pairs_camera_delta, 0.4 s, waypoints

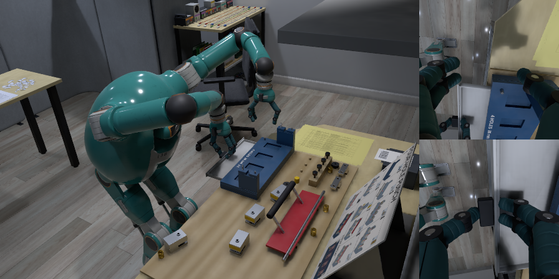R 59 55 1483, 18 87 45, 82 13 -56, 21, tips 0 -19 144, 12 19 146, -12 19 146. L 231 -85 1565, 7 86 51, 87 19 -45, 75, tips 0 46 145, 12 -46 146, -12 -46 146. Base. Camera 852, -7 -85 -52

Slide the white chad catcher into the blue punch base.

R: position x=+23 y=+9 z=-16 rotation rx=-0.5 ry=-1.0 rz=-0.3 grip=-15 thumb thumb_x=+0 thumb_y=+28 thumb_z=-13 index index_x=+0 index_y=-26 index_z=-12 middle middle_x=+0 middle_y=-26 middle_z=-12 | L: position x=+0 y=+0 z=+0 grip=+1 thumb thumb_x=+0 thumb_y=+0 thumb_z=+0 index index_x=+0 index_y=+0 index_z=+0 middle middle_x=+0 middle_y=+0 middle_z=+0 | base forward=+0 left=-1 turn_left=+0.0
